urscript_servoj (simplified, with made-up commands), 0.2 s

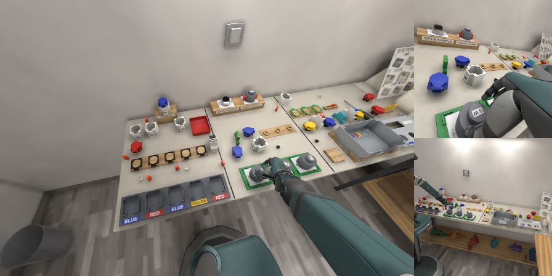R joints -63 1 138 0 31, 235 405 81, -21 26 -94, 78 63 0, 37, tips 15 11 124, 15 84 126, 6 43 75. Torso joints 492. Base. Head 76 55. Camera -43 243 633, 14 56 -82, 97 -24 0
servoj([-1.0948, 0.0099, 2.4166, -0.0078, 0.5344])
rq_move(156)
set_thumb([0.015, 0.011, 0.124])
set_index([0.015, 0.084, 0.126])
set_middle([0.006, 0.043, 0.075])
set_torso([0.492])
set_base([0.000, 0.000, 0.0000])
set_head([1.3279, 0.9591])

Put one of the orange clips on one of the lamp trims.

servoj([-1.1203, -0.0326, 2.3427, 0.1422, 0.4097])
rq_move(193)
set_thumb([0.015, 0.022, 0.124])
set_index([0.015, 0.073, 0.126])
set_middle([0.006, 0.044, 0.074])
